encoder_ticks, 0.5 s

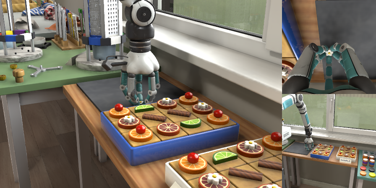R joints 7 67 88 0 24 -43, 600 -70 23, 0 0 -100, 82 58 0, 22, tips 0 -18 147, 18 -6 147, 12 16 147, -12 16 147, -18 -6 147. Torso joints 802. Base. Camera 211 -940 400, 38 85 -35, 91 -41 -1
2133,2815,3053,2048,2323,1562,22,0,-18,147,18,-6,147,12,16,147,-12,16,147,-18,-6,147,802,0,0,2048

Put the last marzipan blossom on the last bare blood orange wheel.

2132,2811,3057,2048,2324,1562,4,0,-13,144,11,-4,143,7,10,144,-7,10,143,-10,-3,143,802,0,0,2048
